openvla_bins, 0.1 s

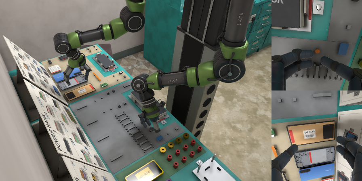R -312 -58 1220, -14 79 60, -81 25 -52, 84, tips 0 -51 146, 12 51 146, -12 51 147. L 62 175 1065, -1 75 67, 56 56 -61, 14, tips 0 16 130, 12 -15 131, -12 -15 131. Base. Camera 1670, 2 -74 -67

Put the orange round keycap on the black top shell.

128 128 128 128 128 128 170 128 128 128 128 128 128 128 128 128 128 131 131 128 128 128 28 128 128 128 128 128 128 128 128 128 128 128 128
